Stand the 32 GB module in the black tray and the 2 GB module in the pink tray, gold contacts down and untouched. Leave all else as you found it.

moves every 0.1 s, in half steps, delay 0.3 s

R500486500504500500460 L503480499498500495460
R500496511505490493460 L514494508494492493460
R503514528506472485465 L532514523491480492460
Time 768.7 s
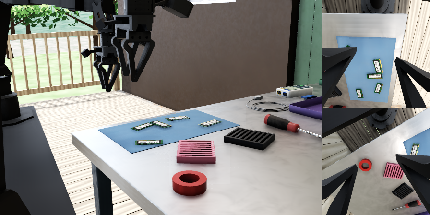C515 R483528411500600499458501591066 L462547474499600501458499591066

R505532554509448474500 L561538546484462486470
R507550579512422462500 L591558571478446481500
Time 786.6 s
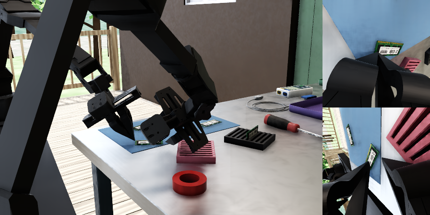C515 R496572446462567564565569467021 L481574452551586507585449510000

L498502495
L498510495498502499500
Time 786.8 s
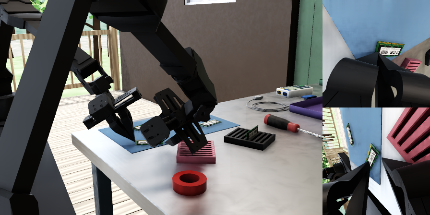C515 R495573446462566564565569467021 L481575452551586507585448511000

L498516495498502499500
L500512496
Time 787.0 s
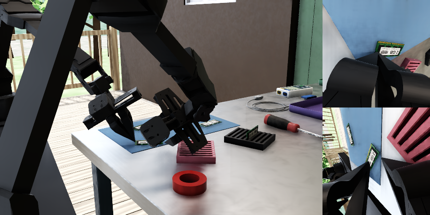C515 R495573446462566564565569467021 L481575452551585507585448511000

hold
hold
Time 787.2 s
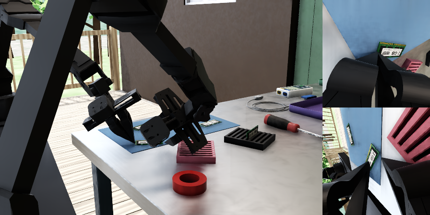C515 R495573446462566564565569467021 L481576452551586507585448511000

R499486517503500497500
R491488525504502495500
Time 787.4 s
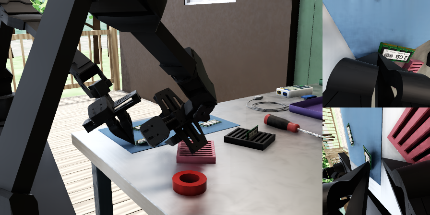C515 R495573446462566564565569467021 L481577452551585506585448511000

R482492536506502492500
R474494543505500489500
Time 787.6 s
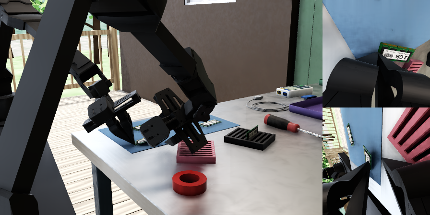C515 R495573446462566564565569467021 L481577452552585506585448511000

R474492543507500490500
R479490539506500492500
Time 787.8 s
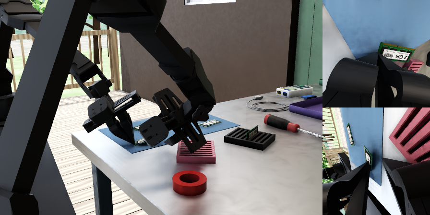C515 R494573447463567564565568467021 L481577452552585506585448511000

R488488527505500493500
hold
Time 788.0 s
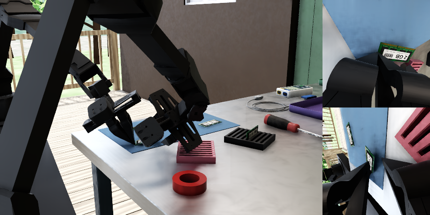C515 R493574449464567565567567467021 L481577452552585506585448511000

hold
R503484512
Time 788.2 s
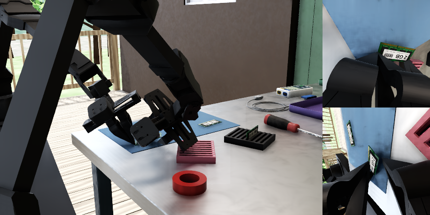C515 R490574452465568565568566468021 L481577452552585506585448511000

R503484512505500498490
hold
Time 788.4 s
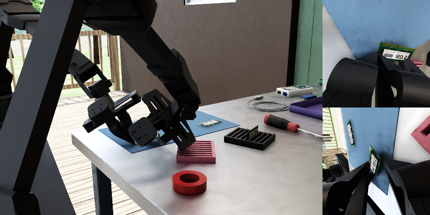C515 R490574452465568565568565468021 L481577452552585506585448511000

hold
hold
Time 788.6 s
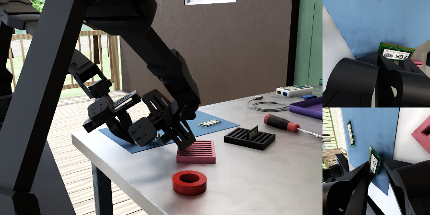C515 R490574452465568565569565468016 L481577452552585506585448511000

R503480512 L499498497498500499500
R503460512508500497500 L505462493495500496500
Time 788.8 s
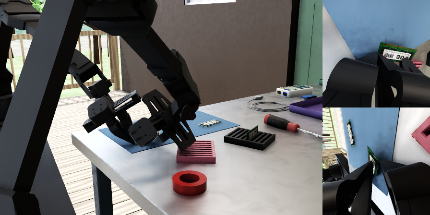C515 R490575452465568565569565468011 L481577452552585506585448510000

R503440512511500496488 L508424491493500490500
R503432512 L506406487491500490500
R503424512511498494500 L502394486
R508430508 L493400486491500492500
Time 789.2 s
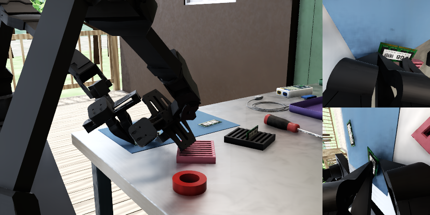C515 R490574452465568565569565468011 L481577452552585506585448511000

R510432502 L486410487492500492500
R508424501 L481418488
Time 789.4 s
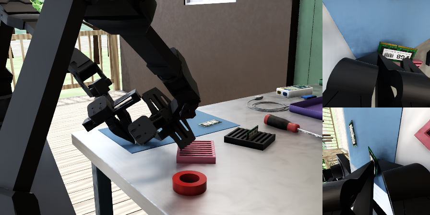C515 R489571453465567566568566469005 L481574452552585507585448510000

R507412503 L481426488
R508406508 L483434488
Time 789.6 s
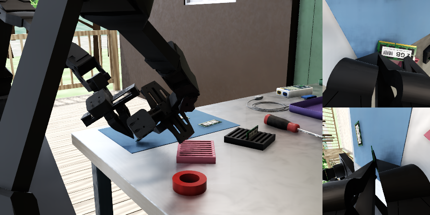C515 R489569453465567566568566469003 L480571451552585506585448511000

R507410510 L489440491
R507420510
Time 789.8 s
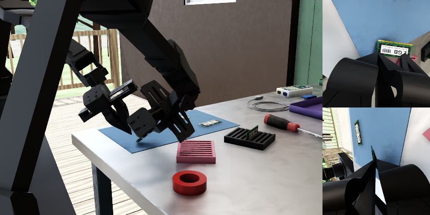C515 R489569452465568565569565469003 L479569451552585506584448511000

hold
L500448496
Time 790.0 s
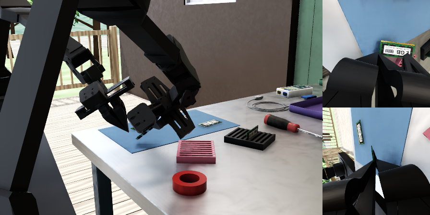C515 R489565452465568565569565469002 L477567450552585506584448511000

hold
R508440506 L499448497
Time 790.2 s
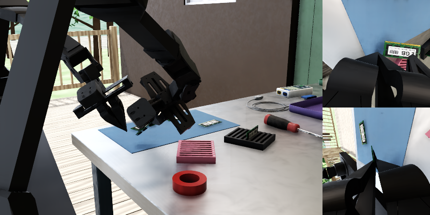C515 R489564452465568565569565469002 L476567450552585506585448511000

R513430490509500495500 L486440507494500493500
R518418475506496492500 L468428519494500493530
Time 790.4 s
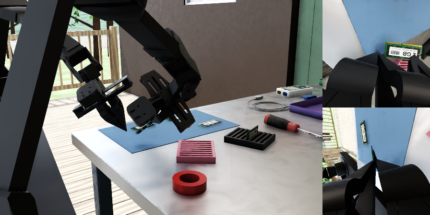C515 R489563452465568565569565469002 L476567450552585506585448511000

R527404468508482473500 L444408534
R533400471509464454500 L425394546494500493500
R532408477508448438500 L426394544
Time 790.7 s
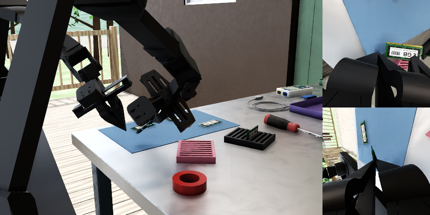C515 R490562451465568564569565469002 L475566451552585506585448511000

R531418485506440431500 L437408538
R527448488500438430500 L459430524
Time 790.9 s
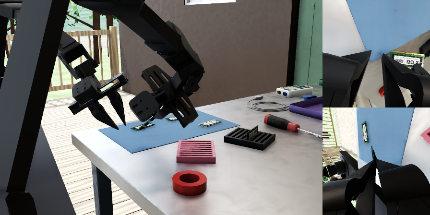C515 R491559449465569563572563470002 L472564453552585507585448511029

R523472488495436432500
R522480490491436435500 L491458505
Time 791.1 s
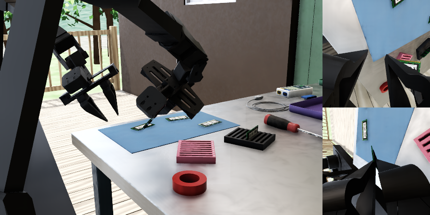C515 R494556446468576557586549484002 L465557457552585506585448511030

R522484490489436436500
R524488491484436436500
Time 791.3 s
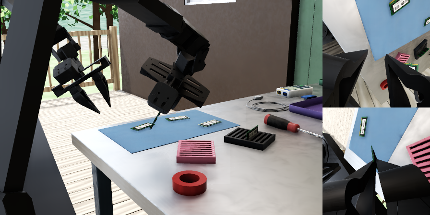C515 R496555445473582551595532498002 L462555459552585506585448511030

R524488491482436437500
R524488491479436438500
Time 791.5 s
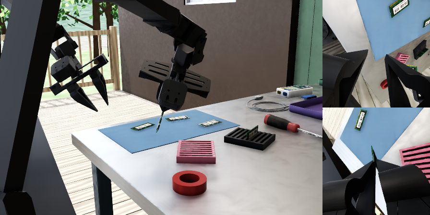C515 R498554443479587544598516514002 L462555459552585506585448511030

R524488491476436439500
R524490491474436440500
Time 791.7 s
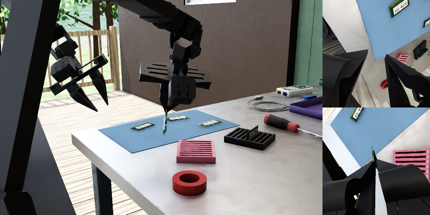C515 R500555442487592537595501531002 L462555459552585506585448511030

R523490493471436441500
R523494493468438444500
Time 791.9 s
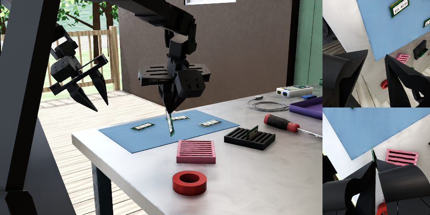C515 R501555441494595531590492543002 L462555459552585506585448511030

R524496491463438445500
R523506486458440447500
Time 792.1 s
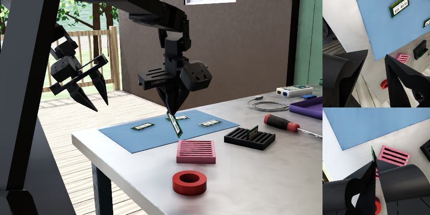C515 R503556439507597522576480563002 L462555459552585506585448511030

R522512484455440448500
R520512485454444451500
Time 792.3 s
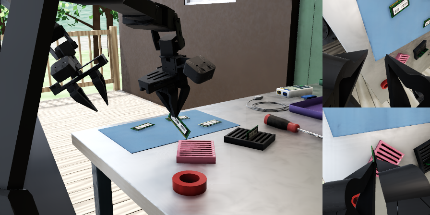C515 R505556438518597515561477576002 L462555459552585506585448511030

R517512486454448456500
R515510487460458463500
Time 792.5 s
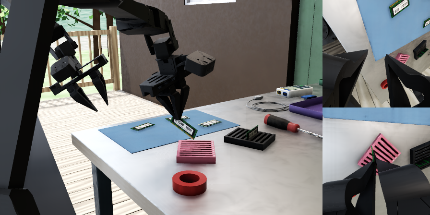C515 R506557437527596509548479585002 L461555459552585506585448511030

R511504490469468471500
R507500494480480480500
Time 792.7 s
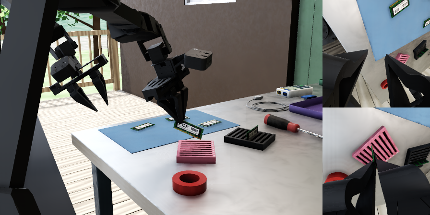C515 R508559436538592503532484593002 L461555459552585506585448511030

hold
hold
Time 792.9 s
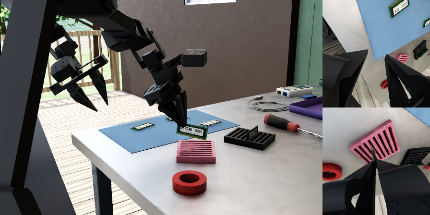C515 R510560435550587497516495599002 L461555459552585507585448511030

hold
R499500502499494497500
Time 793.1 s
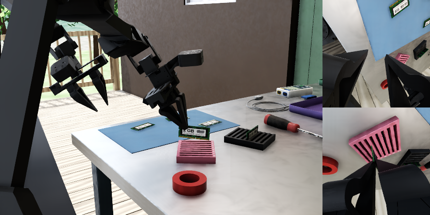C515 R510561435554584495510499599002 L461555459552585507585448511030

R500506504497490497500
R500514509495484498500
